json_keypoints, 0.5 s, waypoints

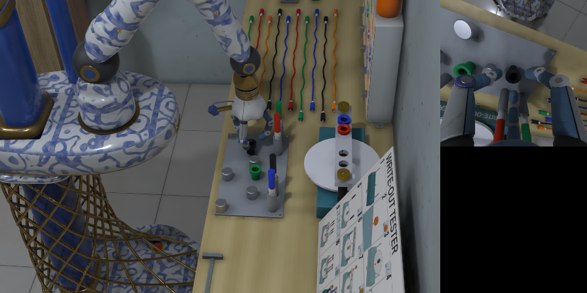R 416 27 54, 0 0 -100, 24 97 0, 46, tips 0 -31 146, 27 15 146, -27 15 146. Base. Camera 544 -1331 1302, -11 72 -68, 99 8 -7
{"arm": {"points": [416.0, 27.1, 173.7, 408.1, -4.5, 53.7, 423.8, 59.2, 53.8], "thumb": [0.0, -30.7, 146.5], "index": [26.6, 15.2, 146.3], "middle": [-26.9, 15.5, 146.3]}, "base": [0.0, 0.0, 0.000]}

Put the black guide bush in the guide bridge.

{"arm": {"points": [416.2, 26.9, 157.3, 408.3, -4.8, 37.3, 424.0, 58.8, 37.3], "thumb": [0.0, -30.8, 146.4], "index": [25.8, 14.7, 146.3], "middle": [-27.0, 15.5, 146.3]}}
